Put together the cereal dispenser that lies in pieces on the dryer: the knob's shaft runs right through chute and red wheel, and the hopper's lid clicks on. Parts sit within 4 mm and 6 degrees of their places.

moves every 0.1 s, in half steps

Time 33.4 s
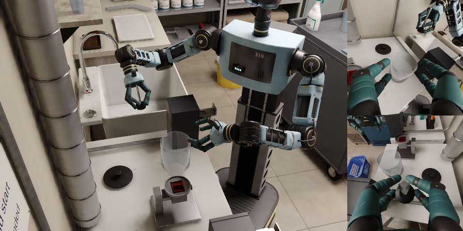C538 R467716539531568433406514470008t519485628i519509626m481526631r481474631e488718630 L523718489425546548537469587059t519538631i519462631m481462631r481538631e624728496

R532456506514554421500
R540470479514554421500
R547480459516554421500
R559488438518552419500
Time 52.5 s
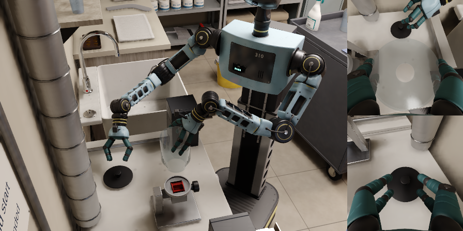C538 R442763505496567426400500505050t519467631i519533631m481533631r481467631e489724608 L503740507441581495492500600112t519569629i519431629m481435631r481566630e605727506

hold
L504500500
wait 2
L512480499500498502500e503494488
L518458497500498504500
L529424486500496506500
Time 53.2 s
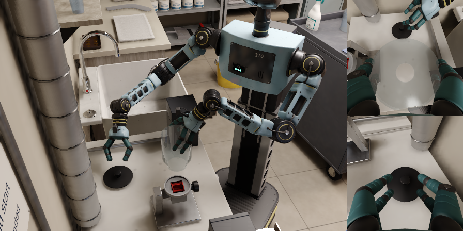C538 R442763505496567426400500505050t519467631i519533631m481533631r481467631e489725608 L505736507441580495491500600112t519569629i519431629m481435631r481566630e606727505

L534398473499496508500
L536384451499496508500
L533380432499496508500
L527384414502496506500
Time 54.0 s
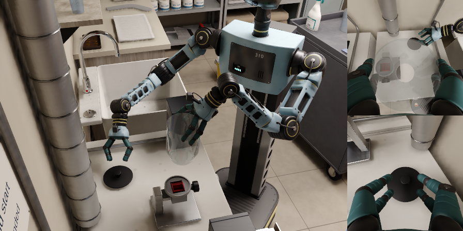C538 R442763505496567426400500505050t519467631i519533631m481533631r481467631e489725608 L511702480436577493487498599112t519569629i519431629m481435631r481566630e603713493

L492446365500492500500i501538506m501535505r501463505e487420463
L480484372498490498500i501538506m501535505r501463505
L470520389496488494500i501538506m501535505r501464505
L474550426494488494500i501538506m501535505r501464505
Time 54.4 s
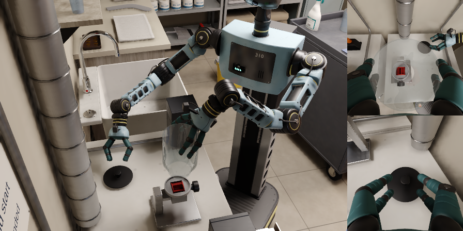C538 R442763505496567426400500505050t519467631i519533631m481533631r481467631e489724608 L507700460438578490482498598112t519569629i519431629m481435631r481566631e600701488

L483562459i501538507m501535506r501464506
L493558485i501538507m501535506r501464506
L500548496t498475506i501538506m501535505r501464505
Li501538506m502536505r502464505
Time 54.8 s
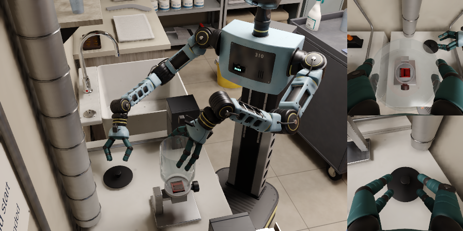C538 R442763505496567426400500505050t519467631i519533631m481533631r481467631e489724608 L506708456440579487479500598112t518569629i519431629m481435631r481566631e600703489

L502514502i502538507m502536505r502464505
Li502538507m502536506r502464506
Li502538507m502535506r502464506
Li502538506m502535505r502464505
Li502538506m502536505r502464505
Li502538507m502536505r502464505
L504500500i501538507m502536506r502464506
Li501538507m502535506r502464506
Li501538506m502535505r502464505
Li501538506m502536505r502464505
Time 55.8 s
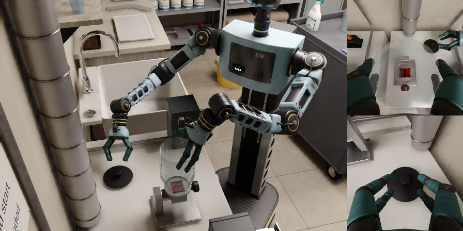C538 R442763505496567426400500505050t519467631i519533631m481533631r481467631e489724608 L505710456440579487479500598112t518569629i519431629m481435631r481566631e600704489

Li501538507m502536505r502464505
Li501538507m502535506r502464506
Li501538507m501535506r501464506
Li501538506m501535505r501464505
Li501538506m501536505r501464505
L504502502i501538507m501536505r501464505
L506504502i501538507m501535506r501464506
L506508502i501538507m501535506r501464506
L506512502i501538507m501535506r501464506
L504514502i501538506m501535505r501464505
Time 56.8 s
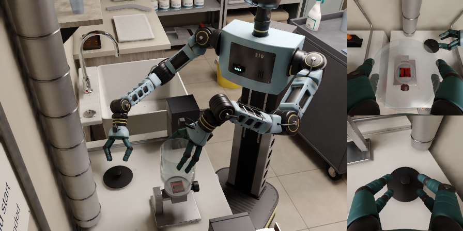C538 R442763505496567426400500505050t519467631i519533631m481533631r481467631e489724608 L506711456440579487479500598112t518569629i519431629m481434631r481566631e601705490

L504514502i501538507m501536505r501464505
L504514502i501538507m501536505r501464505
L504516502i501539507m501535505r501464505
L504514500i501539507m501535506r501464506
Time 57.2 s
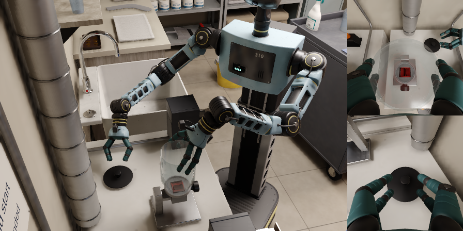C538 R442763505496567426400500505050t519467631i519533631m481533631r481467631e489724608 L506713457440579487479500598112t518569629i519431629m481435631r481566631e601706490

Li501539507m501535506r501464506
Li501538506m501535505r501464505
Li501538506m501535505r501464505
Li501539507m501535505r501464505
Li501538507m501535505r501464505
R502502498 L502502502t499481506i501529507m501526506r501473506
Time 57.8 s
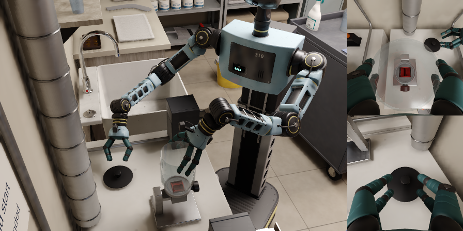C538 R442763505496567426400500505050t519467631i519533631m481533631r481467631e489724608 L506714456440579487479500598112t518569629i519431629m481435631r481566631e602707490

R501510490 L502500502t500494503i500509504m500509503r500491503
R500522478 Lt500501499i500499499m500499500r500501500
R501534464 L502498500t500503498i500497498m500497499r500503499
R499540458 L504498500t500504497i500496497m500496499r500504498
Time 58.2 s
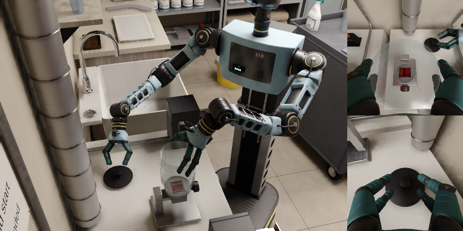C538 R441767501497567426400500505050t519467631i519533631m481533631r481467631e489725604 L506714456440579487479500598112t518572627i519428627m481431629r481569630e601707490

R501538458 Lt500517490i500484490m500481488r500520487
R503532466 Lt500515491i500486491m500479485
R502524472 Lt500508495i500491494m500486490r500513491
R502520480 L504498502m500496497r500504497
